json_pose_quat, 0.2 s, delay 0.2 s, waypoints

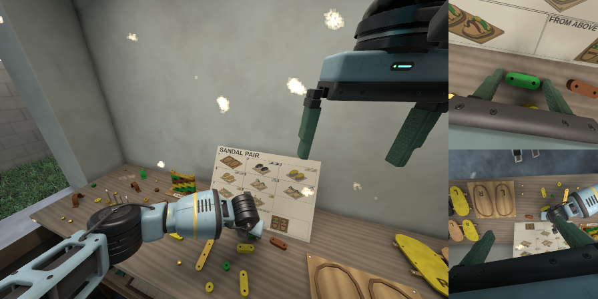R 412 -129 451, 0 0 -100, 0 100 0, 110. L 586 -9 18, 38 -8 -92, -25 -97 -1, 74. Base. Camera 194 15 547, 89 15 -43, 16 -99 0
{"right": {"position": [0.412, -0.129, 0.451], "rotation": [0.001, 0.001, -1.000, 0.000], "gripper": 0.110}, "left": {"position": [0.586, -0.009, 0.018], "rotation": [0.018, 0.972, -0.126, 0.196], "gripper": 0.074}, "base": [0.000, 0.000, 0.000]}

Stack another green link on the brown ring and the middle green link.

{"right": {"position": [0.412, -0.128, 0.452], "rotation": [0.000, 0.000, -1.000, 0.000]}, "left": {"position": [0.586, -0.008, 0.018], "rotation": [0.017, 0.973, -0.123, 0.196], "gripper": 0.019}}
